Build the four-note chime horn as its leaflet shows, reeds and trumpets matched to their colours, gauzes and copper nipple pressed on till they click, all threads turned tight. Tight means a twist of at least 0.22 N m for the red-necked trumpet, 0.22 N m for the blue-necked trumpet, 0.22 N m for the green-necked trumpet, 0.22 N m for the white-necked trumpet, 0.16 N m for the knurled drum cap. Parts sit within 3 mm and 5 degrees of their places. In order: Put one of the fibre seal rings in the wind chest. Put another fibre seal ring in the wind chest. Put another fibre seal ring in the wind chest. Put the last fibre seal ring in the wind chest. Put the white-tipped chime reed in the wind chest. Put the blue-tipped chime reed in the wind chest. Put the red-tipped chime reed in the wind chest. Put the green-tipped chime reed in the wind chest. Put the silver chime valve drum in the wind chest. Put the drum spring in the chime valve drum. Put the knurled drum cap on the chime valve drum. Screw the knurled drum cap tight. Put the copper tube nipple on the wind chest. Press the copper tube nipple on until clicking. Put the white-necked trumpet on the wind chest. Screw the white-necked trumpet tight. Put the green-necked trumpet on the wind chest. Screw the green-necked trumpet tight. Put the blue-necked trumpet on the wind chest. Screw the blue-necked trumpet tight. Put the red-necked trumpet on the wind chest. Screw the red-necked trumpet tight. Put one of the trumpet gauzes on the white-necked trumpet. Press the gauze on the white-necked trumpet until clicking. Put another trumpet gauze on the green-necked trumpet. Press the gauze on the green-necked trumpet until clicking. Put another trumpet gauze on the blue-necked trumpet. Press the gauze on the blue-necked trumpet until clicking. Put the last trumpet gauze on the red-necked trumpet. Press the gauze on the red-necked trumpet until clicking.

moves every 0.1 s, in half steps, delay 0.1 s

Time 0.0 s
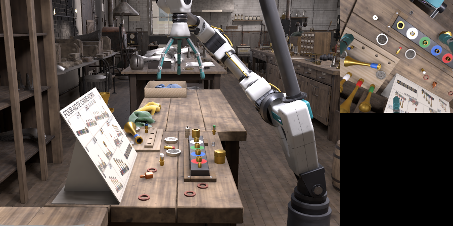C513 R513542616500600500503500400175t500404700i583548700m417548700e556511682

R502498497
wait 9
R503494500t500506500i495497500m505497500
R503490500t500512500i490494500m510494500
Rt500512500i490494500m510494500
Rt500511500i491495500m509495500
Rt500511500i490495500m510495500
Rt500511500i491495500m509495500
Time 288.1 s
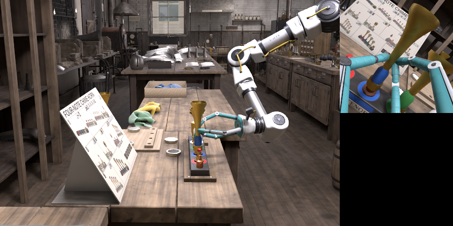C513 R529584569401500484484492598009t500478699i503503699m494502698e580530649

R503494502
R503486502
hold
hold
hold
R503496500
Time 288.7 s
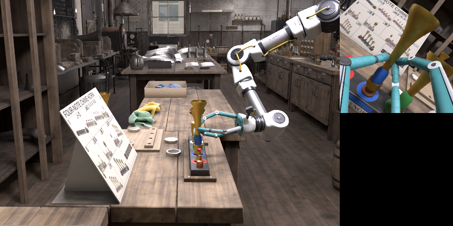C513 R529583570401501484484491598009t500478699i502502698m493501698e580529650

Rt501527491i488481491
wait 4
R504500501
R504502501
R503504502
R503502502
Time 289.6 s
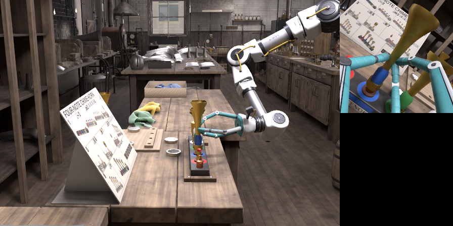C513 R529584569401501484484491598009t500478699i502503699m493502698e580529650

R503502502
R504502501
hold
hold
hold
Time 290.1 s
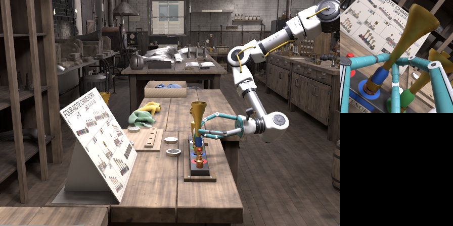C513 R529585570401501484484491598009t500478699i502503699m493502698e580530650

R502500501
R502504501
hold
hold
hold
R503498502t500514496i494491496m506492497
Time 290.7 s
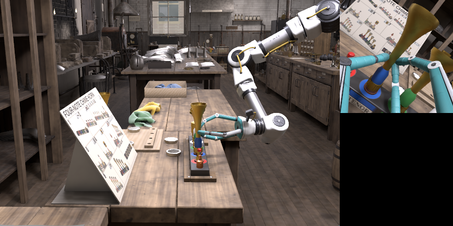C513 R529586569401500484484491598009t500478699i502502699m493501698e581530649

Rt500501500i499500500m500500501
Rt500499500i501500500m499500500
Rt500499500i501501500m498501500
Rt500499499i502501499m498501499
Rt500499500i502501500m498501500
Rt500492499i512506500m489507500
Rt500490500i517509501m487509501
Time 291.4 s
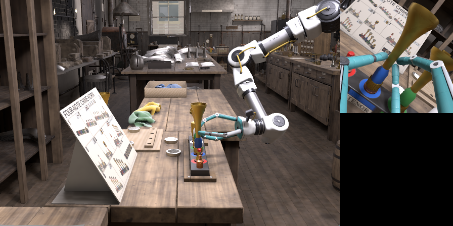C513 R529586570401501484484491598017t500474699i505505699m490504698e581530649

Rt500494500i515507501
Rt500501501m495504501
R516496501t500504500i503501500
R537496506t500504500m499501500
R565494509t500494500i508505500m492505500
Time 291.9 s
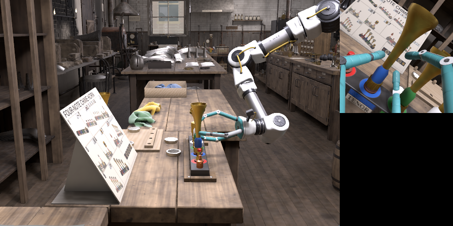C513 R530586570401501484484491598043t500469699i522513700m478512700e581530649

R586488514t500488500i512507500m488508500
R582462511498500496500t500488500i512507500m488507500
R555422509495502489500t500495500
R522388503488504475500
R498372499481504460500
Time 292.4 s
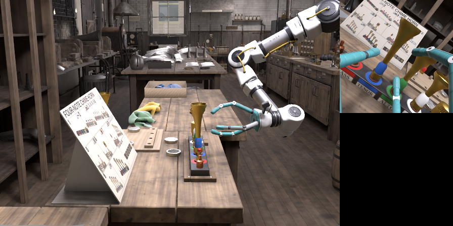C513 R544578572401505484484494598071t500457699i536521700m464521700e581531651

R487376494476506444500
R481390492471510436500
R479410492472514432500
R477428491473518430500
R472442491476522430500
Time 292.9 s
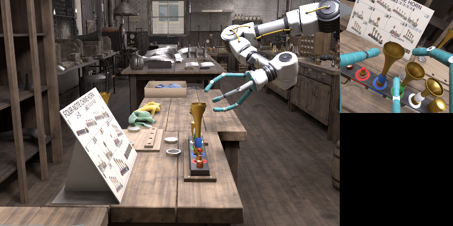C513 R540557571411544486494517598071t500457700i536521700m464521700e575508662

R470452491477524428500
R467460491479528429500
R467466491482532429500
R467474491486534429500
R464482489490536430500
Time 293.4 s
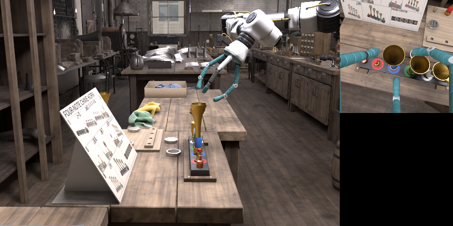C513 R534551569444582492527528592071t500458700i536521700m464521700e574493667

R464490489493538429500
R462498488497540432500e481522426
R468510490499536438500
R476524493502528452500
R488528496503518468500
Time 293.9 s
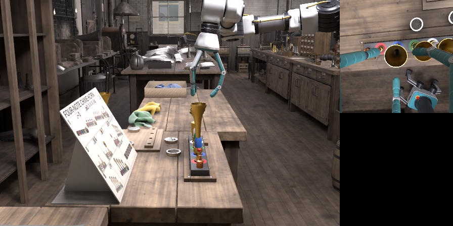C513 R529552567490600498562507578071t500458700i536521700m464521700e571496654

R496516499
hold
hold
hold
hold
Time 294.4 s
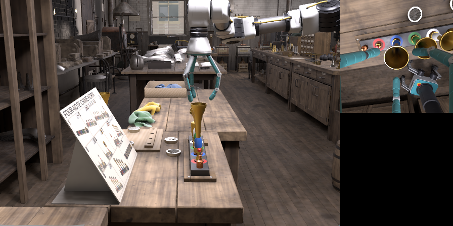C513 R528555567501600500566500575071t500458700i536521700m464521700e570498648

hold
R504512501
R504524501
R503534500
R502530501t500503500i498498500m502499500
R503520502t500505500i496497500m504498500
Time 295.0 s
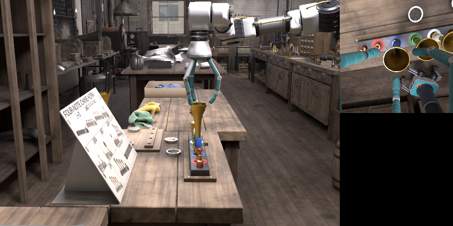C513 R528559567500600500566500575071t500458700i536521700m464521700e570499648

Rt500505500i496497500m504498500
Rt500505500i495498500m504498500
Rt500505500i495498500m504497500
Rt500505500i495498500m504497500
Rt500505500i495497500m504497500
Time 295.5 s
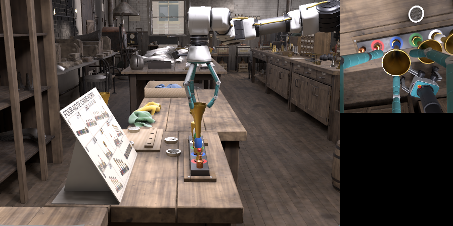C513 R528562567500600500566500575058t500465700i530517700m469518700e570500648

Rt500501500i495497500m505498500
Rt500505499i494496499m507497499
Rt500513496i484491495m516491495
R503498500t500521494i475485491m525485491
Rt500522494i474485491m527484491
hold
Rt500520495m526484491
R504498501500508500500
R504498501500546500500
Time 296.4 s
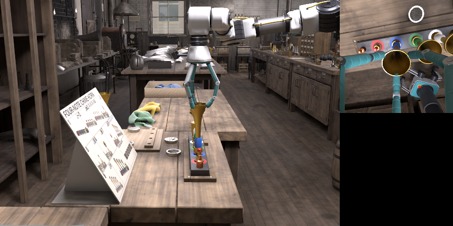C513 R528562567500600500567500575049t500469699i526516699m473516699e570500648

R504498501500590500500
R503498500500622500500
R503498500500632500500
R503498500500634500500
R503498500500634500500
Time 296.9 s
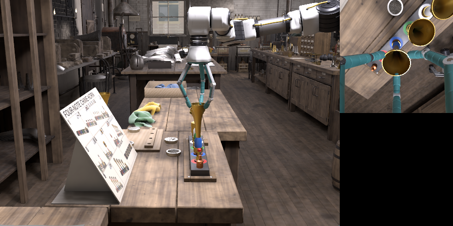C513 R528562567500600500599500510049t500469699i527515699m473516699e570501648

R503498500500636500500i474486491m525482491e500502497
R503498500502636501500
R503498500502636501500
R503498500500634500500
R502498501499634502500
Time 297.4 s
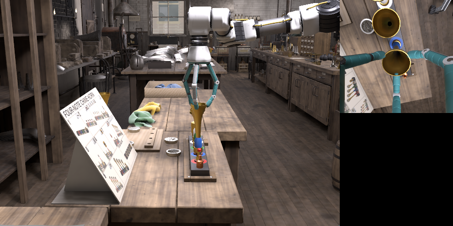C513 R528562567500600501560500420049t500469699i527515699m473516699e570502647

R502498501499636502500
R502498501500636500500
R502498501500636500500e500502497
R502498501500634500500
R503498502500634500500
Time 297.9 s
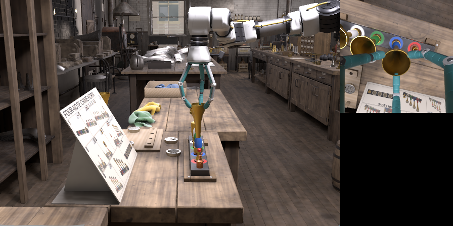C513 R528562567500600500463500407049t500469699i526515699m473516699e571503647

R503498502500636500500
R503498502500636500500
R503498502500636500500
R502498501500634500500
R503498502500634500500m524482491
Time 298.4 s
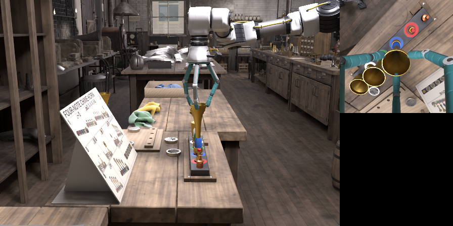C513 R528562567500600500401500484049t500469699i526515699m473516699e571504647

R503498502500636500500e501504498
R503498502500636500500
R504498501500636500500
R504498501500634500500
R504498501500628500500
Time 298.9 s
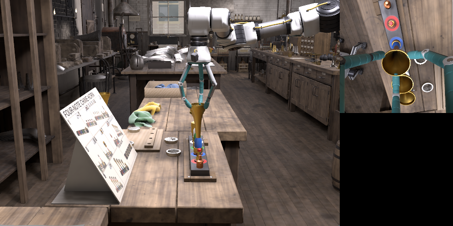C513 R528562567500600500435500576049t500469699i526516699m472515699e571505647

R504498501500590500500
hold
hold
hold
hold
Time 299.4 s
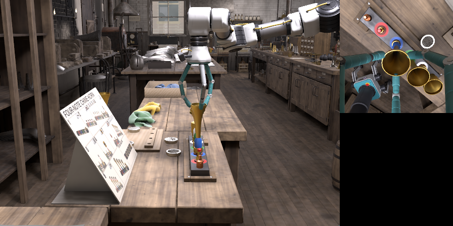C513 R528562567500600500480500598050t500469699i526516699m472515699e571507647

Rt500510498i487492497m513491497
Rt500499500i500500501m500500501
Ri501500500m499500500
Rt500499500i501501500m499501500
Rt500498500i501501499m499501499
Rt500497500i502501500m498501500
Rt500495500i505502500m496502500
Rt500497500m497502500
hold
Rt500499501
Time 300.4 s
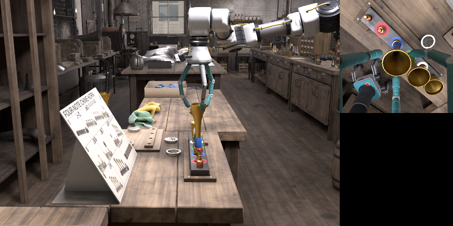C513 R528562567500600500479500598063t500462699i532519699m467518699e571507646

R503496502500474500500
R503496502500426500500
R502496501500384500500e497488500
R503496500500362500500
R503496500499356502500
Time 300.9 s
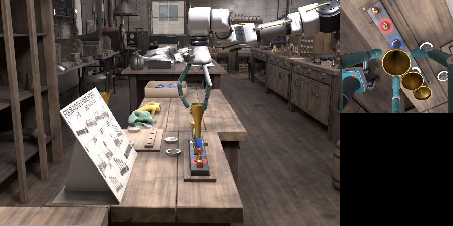C513 R528562567500600500447500585064t500461700i533519699m467519699e571506647

R504496501500354500500
R503496502500352500500
R504496501500352500500
R504498501500354500500
R504496501500354500500
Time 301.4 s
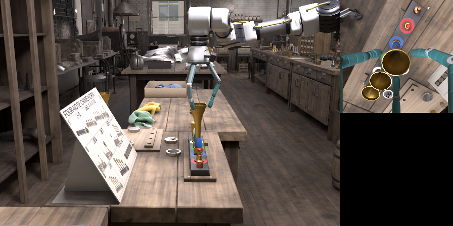C513 R528562567500600500401500490064t500461700i533519699m467519699e571504647

R503496502500354500500
R502496501500352500500
R502496501500354500500e499490502
R504496501500354500500
R504496501500354500500
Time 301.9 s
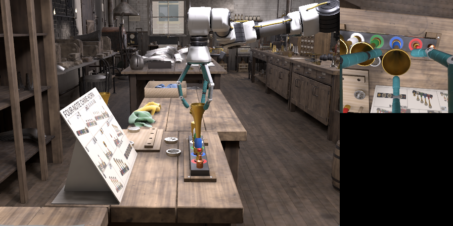C513 R528562567500600500466500406064t500461700i533519699m467519699e571503647

R504496501500352500500
R504498501500352500500
R503498502500354500500
R504498501500354500500
R503496500500354500500
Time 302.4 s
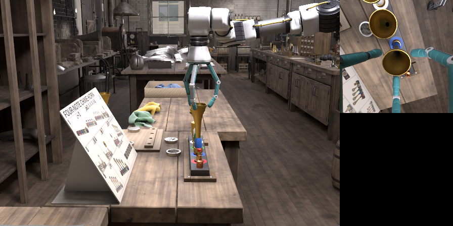C513 R528562567500600500569500428064t500461700i533519699m467519699e570502648

R503496500500352500500
R504496501499352502500
R503496502499380502500t500506500i496497500m504498500
R503496502499428502500
Rt500506500i496497500m504498500
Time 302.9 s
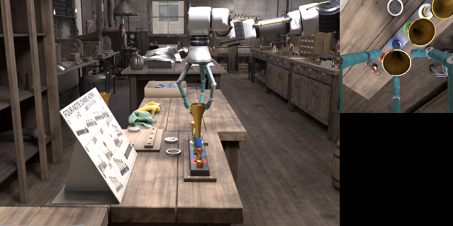C513 R528562567500600500596500528062t500463700i532519699m467519699e570501648

Rt500506500i496498500m504498500
Rt500506500i496498500m504498500
R504496501500500500500t500502499i498499500m501499500
Rt500509497i489493497m511493497
R504498501t500517495i479488494m521488494
Rt500522494i473484491m527485492
Ri473485491m526485492
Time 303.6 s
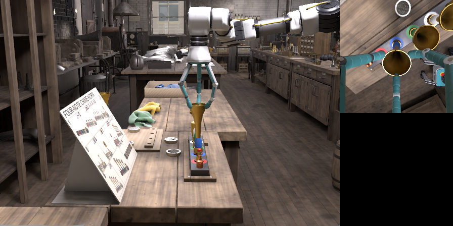C513 R528562567500600500592500540050t500470699i528516699m472516699e570501648

R504496501500526500500e500496500
R504496501500574500500
R504496501500618500500
R504496501500640500500
R504496501500646500500
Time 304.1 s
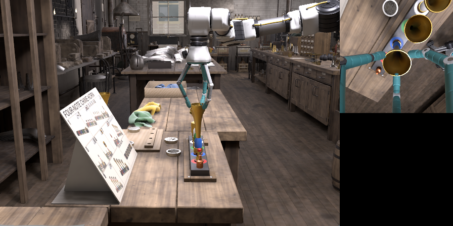C513 R528562567500600500600500494049t500470699i528515699m473516699e570501648

R504496501500646500500
R504496501500646500500
R504496501500646500500e500502497
R506496499500648500500
R503496500500648500500i472487491
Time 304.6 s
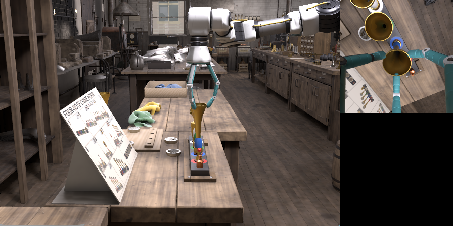C513 R528562567500600500539500408049t500470699i528515699m473516699e570502648

R503496500500648500500
R503496500500646500500
R503496500500646500500
R503496500500648500500
R502496501500648500500e501504498
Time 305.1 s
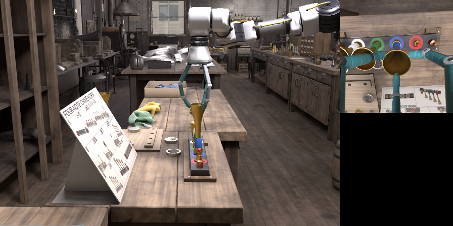C513 R528562567500600500435500424049t500470699i527516699m473516699e571503647

R502496501499648502500
R502496501499646502500
R502496501500648500500
R502498501500648500500
R502496501500648500500e501506496
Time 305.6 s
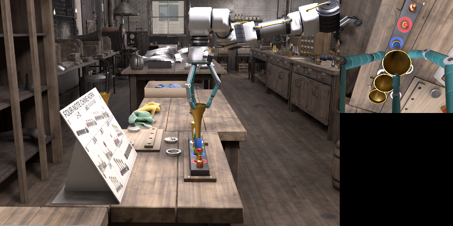C513 R528562567500600500404500526049t500470699i527516699m473516699e571504647

R502496501500646500500
R500496503500646500500
R502498504500620500500
R503496502500574500500
R503496502
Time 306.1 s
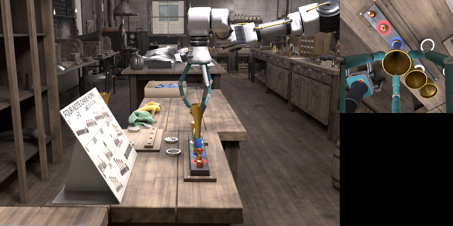C513 R528562566501600500473500596049t500470699i527516699m472515699e571506646

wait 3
Rt500510498i486493497m514493497
Rt500499500i500500501m500500501
Ri501500500m499500500
Rt500499500i501501500m499501500
Rt500499499i501501499m499501499
Rt500498500i502502500m498502500
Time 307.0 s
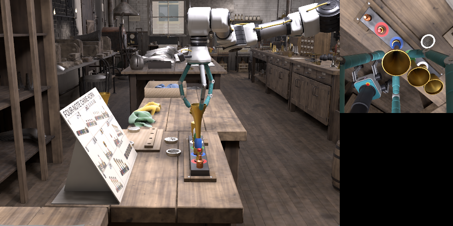C513 R528562567501600500480500598055t500467699i529517699m470517699e571506646

Rt500495500i504503500m496503500
Ri503502500m497502500
Ri502501500
hold
R504496501499474502500
R504496501499426502500
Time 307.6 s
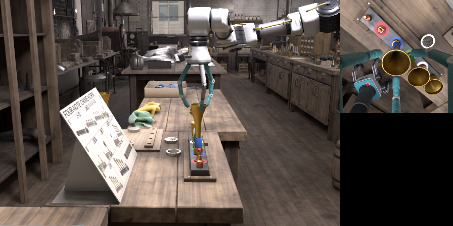C513 R528562567501600500480500598063t500462699i533519699m467519699e571506646

R503498502502382501500
R503498502502360501500
R503498500500354500500e497490500
R504496501500354500500
R503496502500354500500
